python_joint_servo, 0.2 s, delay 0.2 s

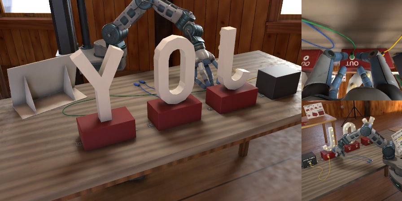R joints 69 -37 40 87 30 20 -18, 504 -587 72, 13 -64 -76, 80 -38 46, 45, tips 0 -27 157, 27 0 157, 0 37 159, -37 0 159. Torso joints 536. Base. Camera 59 -1667 599, 14 87 -47, 98 -17 -3
arm.servo_j([1.210, -0.650, 0.690, 1.520, 0.525, 0.344, -0.311])
arm.gripper.move(0.045)
arm.move_thumb(0.000, -0.027, 0.157)
arm.move_index(0.027, 0.000, 0.157)
arm.move_middle(0.000, 0.037, 0.159)
arm.move_ring(-0.037, 0.000, 0.159)
torso.move(0.536)
base.move(0.000, 0.000, 0.000)

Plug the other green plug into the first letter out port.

arm.servo_j([1.199, -0.681, 0.560, 1.591, 0.564, 0.411, -0.323])
arm.gripper.move(0.037)
arm.move_thumb(0.000, -0.027, 0.158)
arm.move_index(0.028, 0.000, 0.157)
arm.move_middle(0.000, 0.028, 0.157)
arm.move_ring(-0.028, 0.000, 0.158)
